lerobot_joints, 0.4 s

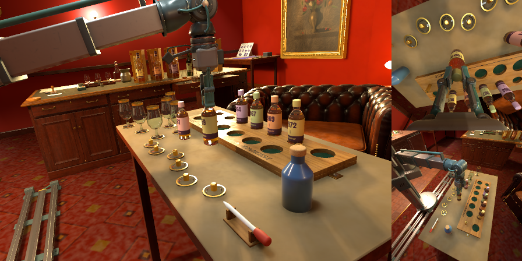R joints 66 100 160 140 0 -100 1, 355 -685 168, -1 0 -100, 92 39 -1, 19. Torso joints 575. Base. Camera -310 -791 309, 93 21 -31, 19 -98 -9
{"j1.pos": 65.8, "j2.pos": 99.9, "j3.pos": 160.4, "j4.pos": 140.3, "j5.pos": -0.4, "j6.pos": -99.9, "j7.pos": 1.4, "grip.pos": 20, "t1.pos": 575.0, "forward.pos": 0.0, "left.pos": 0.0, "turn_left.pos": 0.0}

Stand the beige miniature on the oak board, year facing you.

{"j1.pos": 59.0, "j2.pos": 101.9, "j3.pos": 184.1, "j4.pos": 164.5, "j5.pos": 0.1, "j6.pos": -101.7, "j7.pos": 5.0, "grip.pos": 0, "t1.pos": 575.0, "forward.pos": 0.1, "left.pos": 0.1, "turn_left.pos": 0.0}
